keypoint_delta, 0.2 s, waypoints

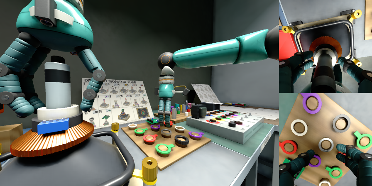R 107 125 376, 0 100 0, -39 0 -92, 46, tips 0 -32 145, 12 31 146, -12 31 146. L -123 21 145, 0 100 -4, 96 1 28, 53, tips 0 36 145, 12 -34 146, -12 -35 147. Base. Head -7 2. Camera 197, 0 4 100, 100 0 0

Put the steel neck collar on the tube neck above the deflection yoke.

R500503499502500505498500497t500500500i500501500m500501500 L500496500504500501496500499t500500500i500500500m500500500 B500500500 E500500
